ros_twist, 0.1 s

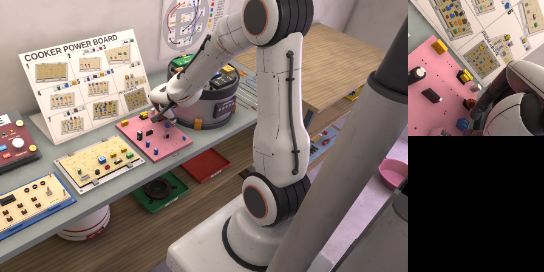R 603 -168 35, 4 -37 -93, 100 -5 6, 7, tips 21 46 176, 22 87 178, 9 62 106, -14 57 94, -30 55 85. Base. Camera -111 488 780, 49 -60 -64, -69 -71 15

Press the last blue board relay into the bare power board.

twist: {linear: {x: 0.003, y: -0.004, z: -0.029}, angular: {x: 0.00, y: 0.00, z: 0.00}}
gripper: {position: 0.008}
thumb: {thumb_x: 0.000, thumb_y: 0.000, thumb_z: 0.000}
index: {index_x: 0.000, index_y: 0.000, index_z: 0.000}
middle: {middle_x: 0.000, middle_y: 0.000, middle_z: 0.000}
ring: {ring_x: 0.000, ring_y: 0.000, ring_z: 0.000}
little: {little_x: 0.000, little_y: 0.000, little_z: 0.000}
cmd_vel: {linear: {x: 0.000, y: 0.000}, angular: {z: 0.00}}
